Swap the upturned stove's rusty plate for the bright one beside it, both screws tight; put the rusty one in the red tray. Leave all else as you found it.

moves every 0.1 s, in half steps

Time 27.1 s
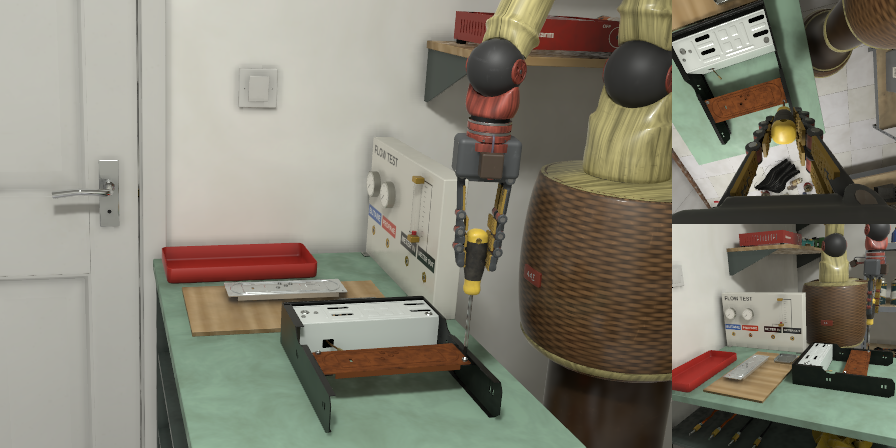C516 R560598555500600502600500493031e606448603

R500496502500620500500
R501496504500620500500
R501496504500620500500
R501496504500618502500
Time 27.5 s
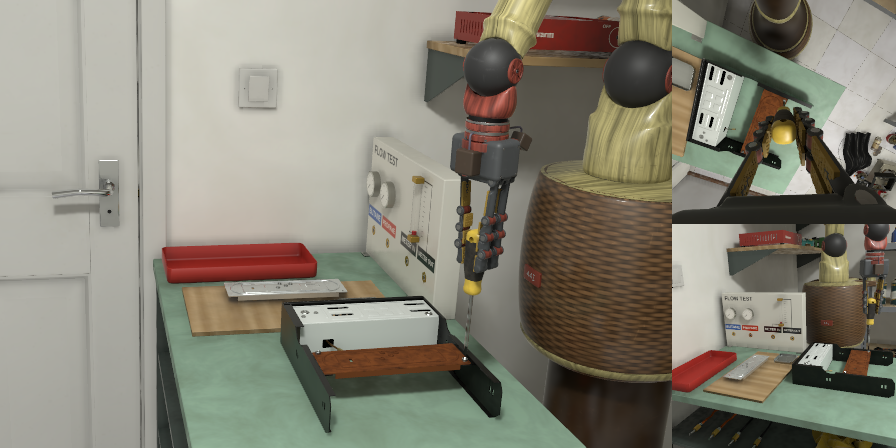C516 R559598555501600501559500419031e606448603

R501496504500618500500
R500496502500620500500
R500496502500620500500
R503496503500620502500
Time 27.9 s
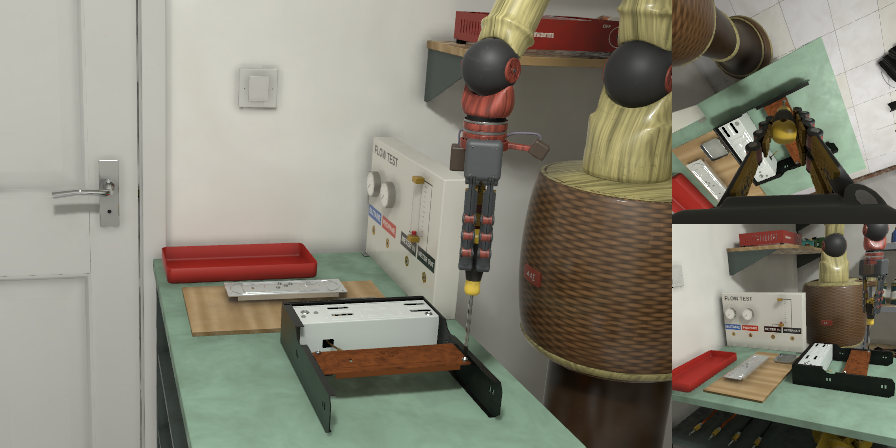C516 R559598555502600500476501403031e606448603

R503496503499620502500
R503496503499618502500
R503498503500610500500
R503508503500570500500
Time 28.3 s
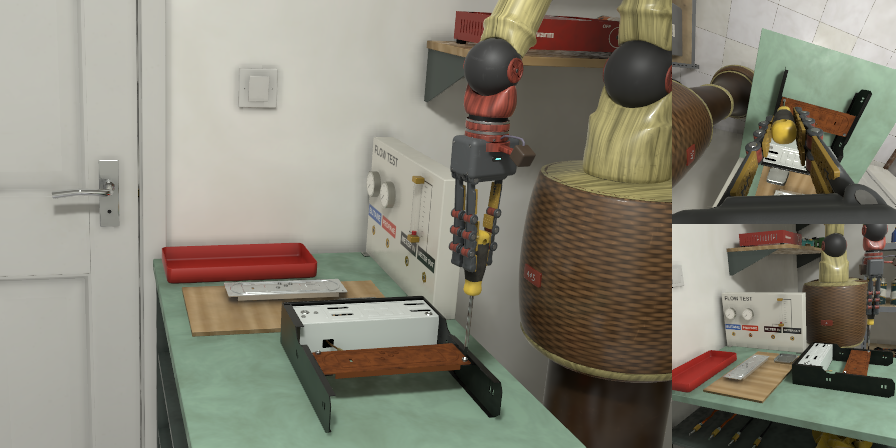C516 R559598556501600499413500451031e606447603

R500516502500520500500
R500514502500456500500
R503504503500408500500
R503504505498384500500
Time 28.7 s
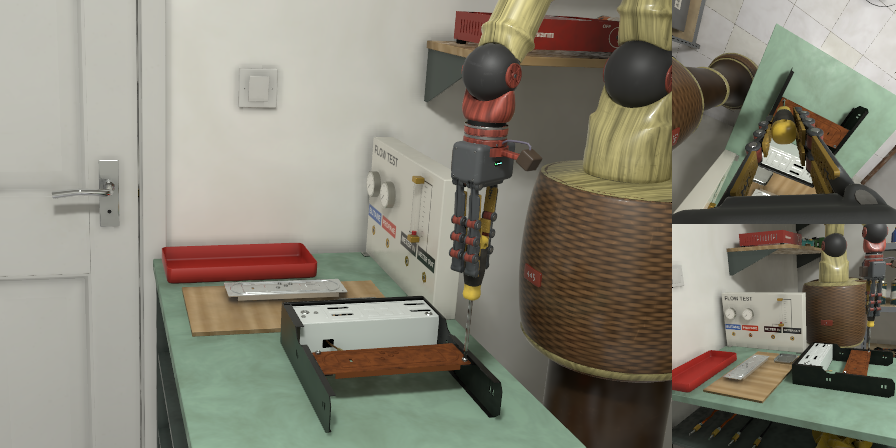C516 R559600555501600499438500422031e605449602

R503504503500380500500
R503504503500378500500
R503504503500378500500
R503504503500378500500
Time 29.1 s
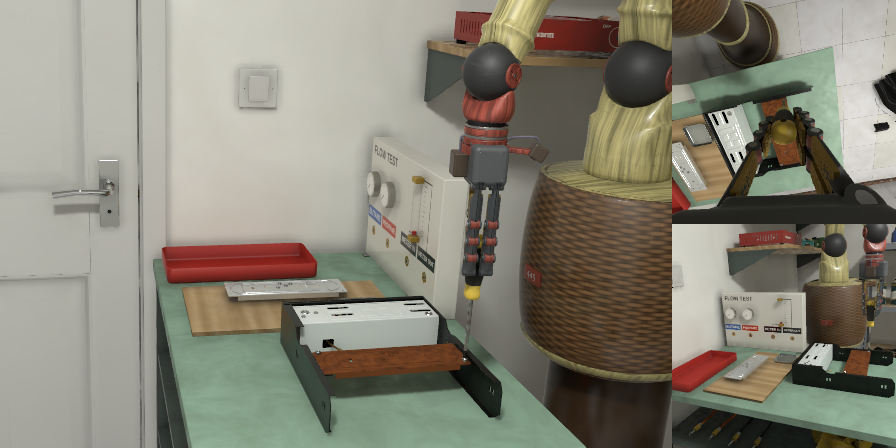C516 R559600555501600500520500402031e605449602

R503504503500378500500
R503504503500378500500
R503504503500378500500
R503504503500378500500
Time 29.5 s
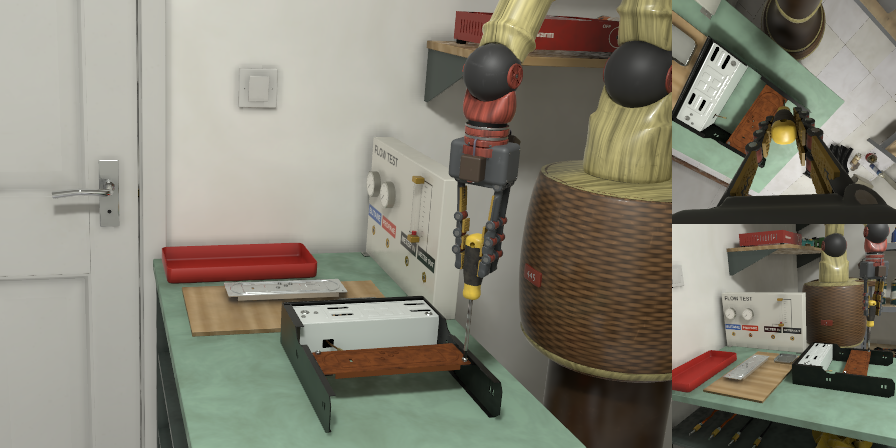C516 R559600555501600501588500453031e605449601

R503504505500380502500
R503504505500380502500
R501504504500378502500
R501504504500378502500
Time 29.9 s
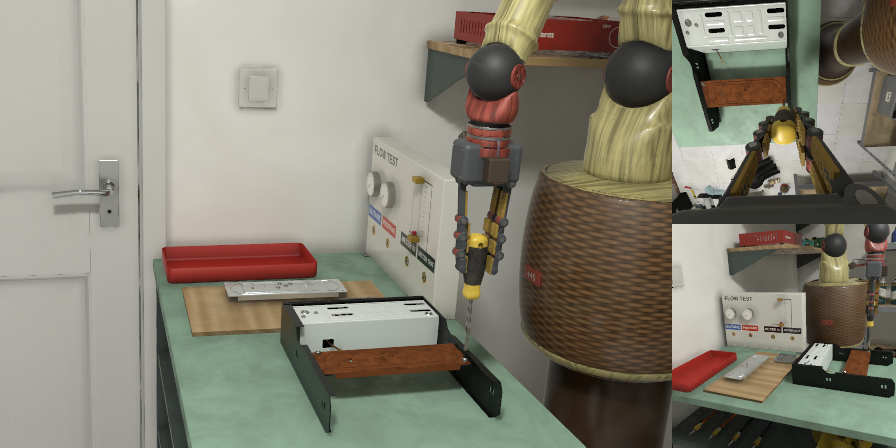C516 R559600555500600501593500537031e605448601

R501504504500378502500
R501504506500378502500
R501504506499378502500
R501504506499380502500
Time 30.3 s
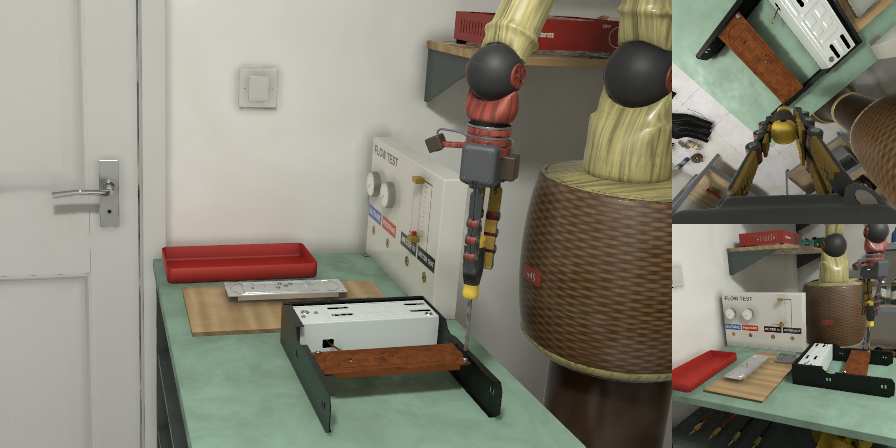C516 R559600555500600500541500591031e605448602

R503504503499380502500
R503504503500378502500
R501504504500386502500
R501504504498426500500
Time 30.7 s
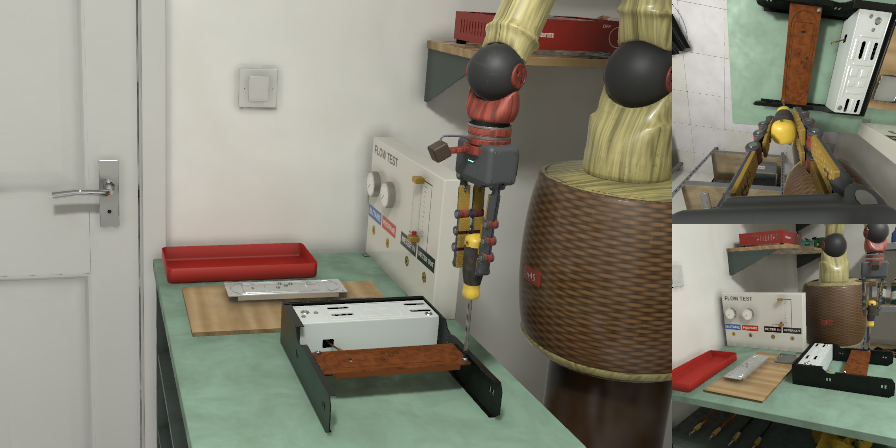C516 R559600555499600500453500588031e605448602

hold
R503504505499494502500
R503504503
hold
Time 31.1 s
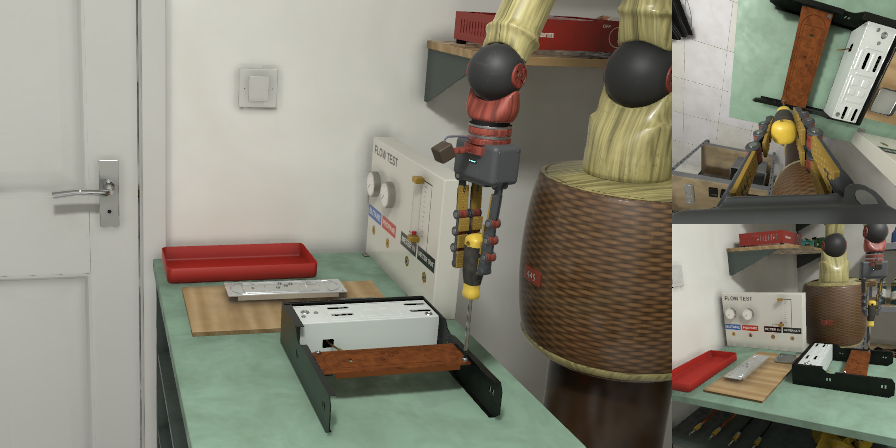C516 R560600555499600500448500585031e605448602

hold
R501494504
R501484504500508500500
R501482504500548500500
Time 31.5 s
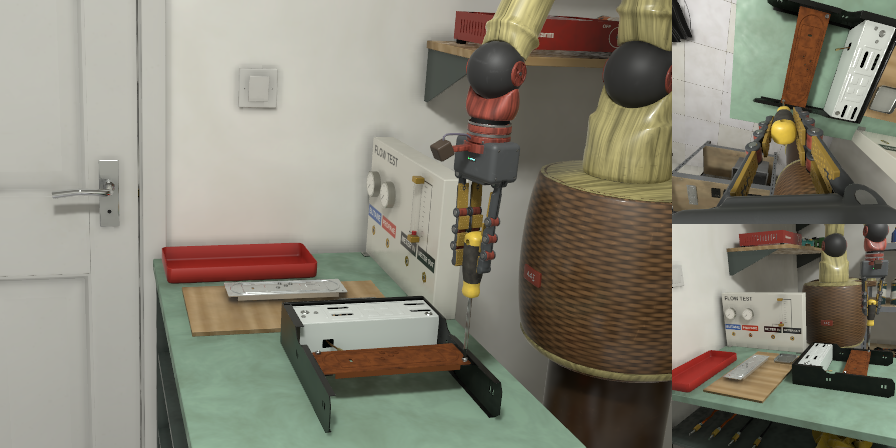C516 R559598555499600500453500588031e606447602

R503488503500592500500
R503496503500614500500
R502496501500618500500
R500496502500618502500
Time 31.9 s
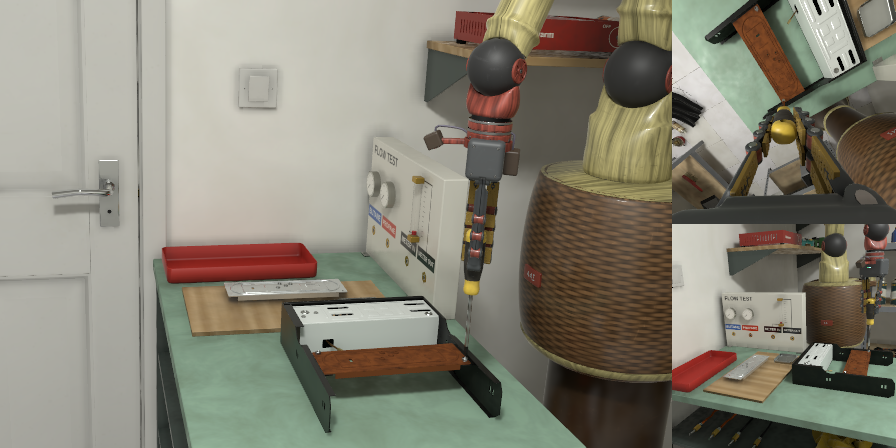C516 R560598555499600500533500595031e606447603

R500496502500620502500
R500496502500620500500
R503496503500620500500
R501496504500620500500
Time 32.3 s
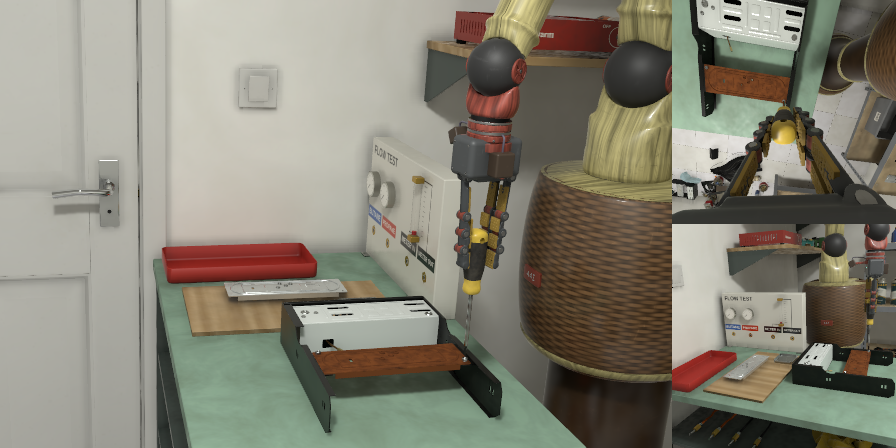C516 R560598555500600501593500536031e606447602

R500496502500618502500
R500496502500618502500
R500496502500620500500
R501496504498620500500
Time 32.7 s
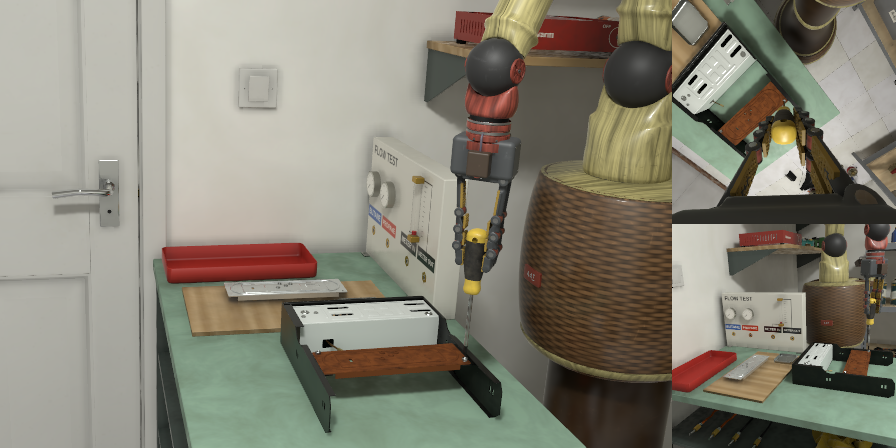C516 R559598555500600501592500461031e606447602

R501496504498620500500
R503496503500620500500
R500496502500620500500
R500496502500618500500
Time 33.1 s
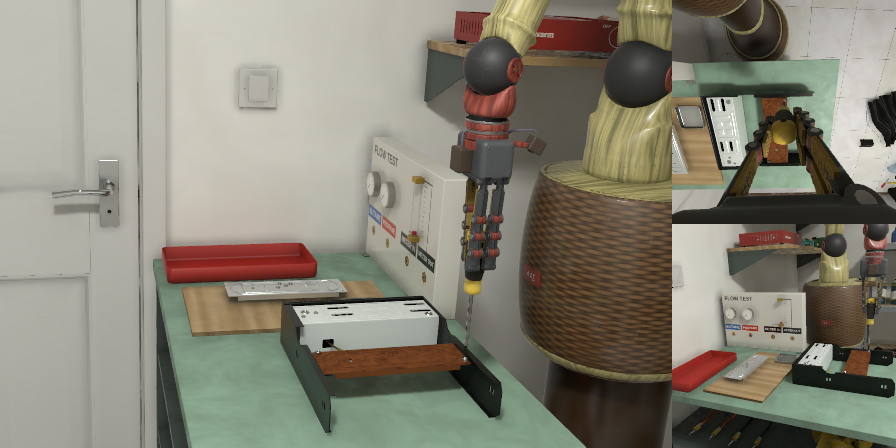C516 R559598555501600500519500402031e605447602

R503498503500618500500
R503496503500620500500
R503496503500620502500
R501496504500620502500
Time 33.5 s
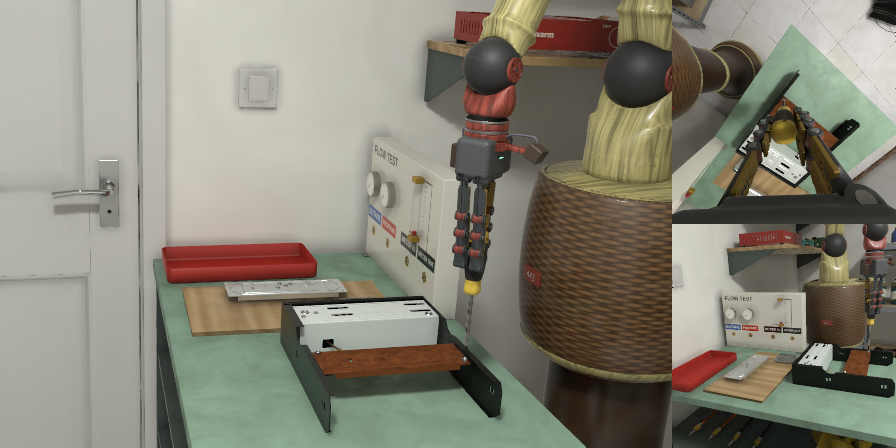C516 R559598555501600500437500422031e605447603

R503498503500610500500
R503508503500570500500
R503516503500520500500
R503512503500456500500
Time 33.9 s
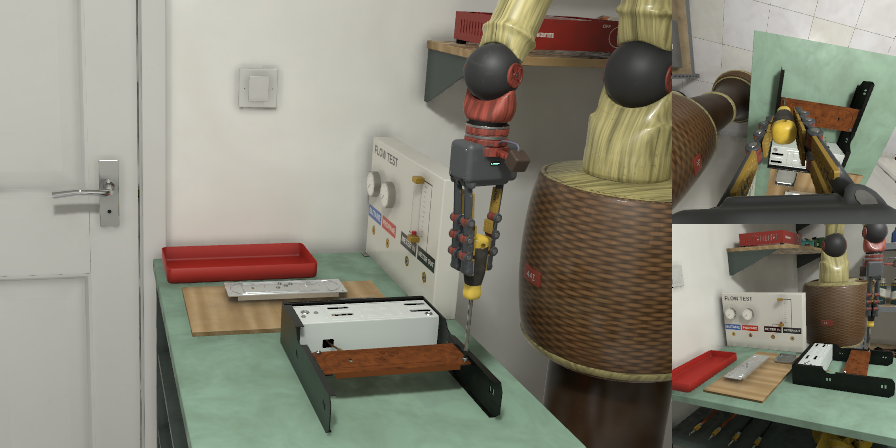C516 R559600555501600499413500451031e605448602

R501504504500408500500
R501504504500384500500
R501504504500378500500
R503504503500378500500
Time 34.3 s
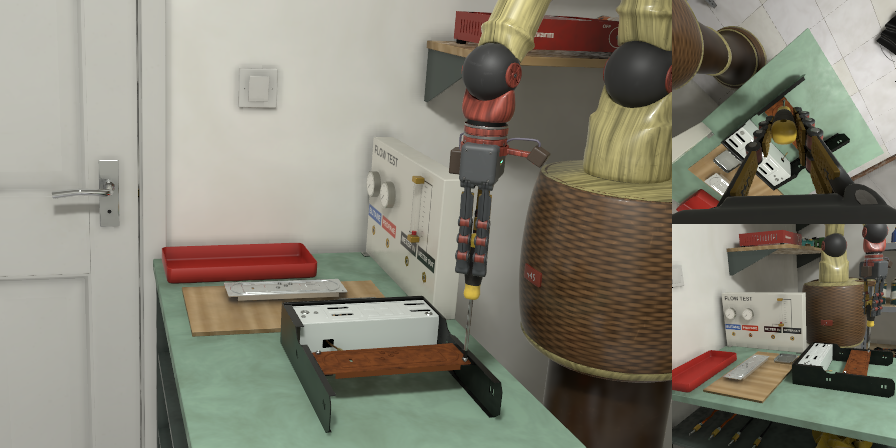C516 R559600555501600500477500403031e604448601

R503504503500378500500
R503504503500378500500
R503504503500378500500
R503504503500378500500
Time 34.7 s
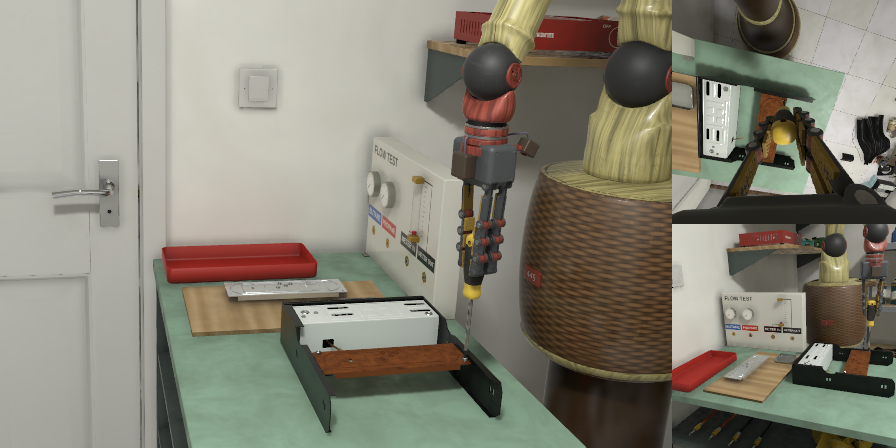C516 R559600555501600500560500420031e604448601

R503504503500378502500
R503504503500378502500
R501504504500380500500
R501504504500380500500
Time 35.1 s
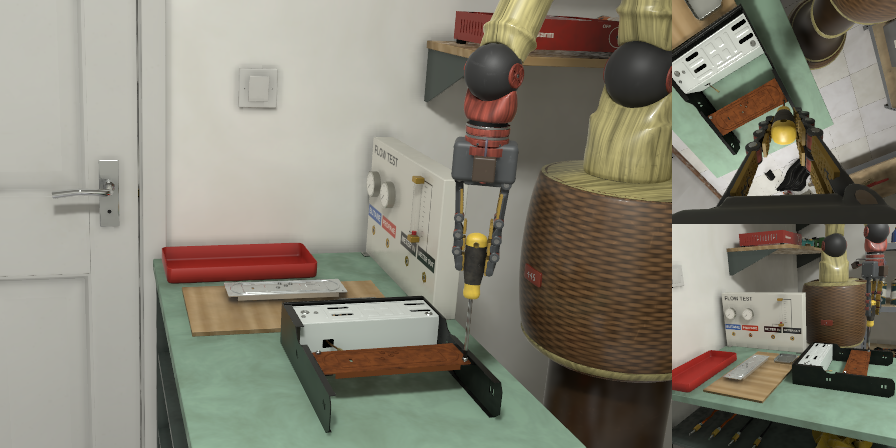C516 R559600555501600501600499494031e604448601

R503504505500378502500
R503504505499378502500
R503504503500378502500
R501504504500378502500
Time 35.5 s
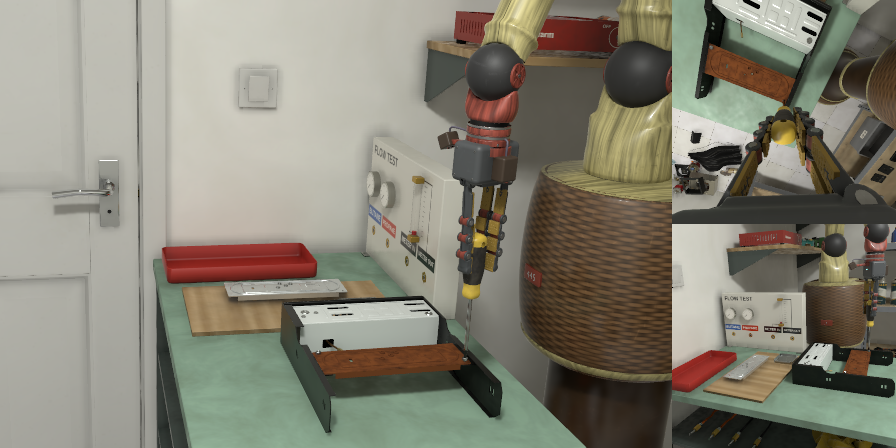C516 R560599555500600501569500573031e604448601

R501504504500378502500
R501504506498378500500
R501504506499378502500
R503504505499378502500
